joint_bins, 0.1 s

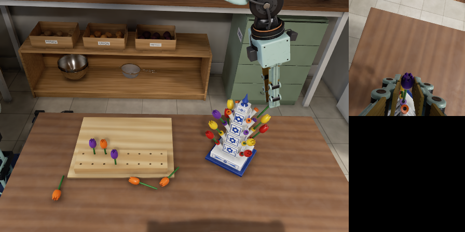R joints 12 69 38 2 55 163, 1192 -241 268, 30 -4 -95, 6 -100 6, 23. Torso joints 268. Base. Camera 792 -1002 870, 8 74 -66, 100 -6 5

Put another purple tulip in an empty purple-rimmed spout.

128 127 131 128 126 128 25 128 128 128 128
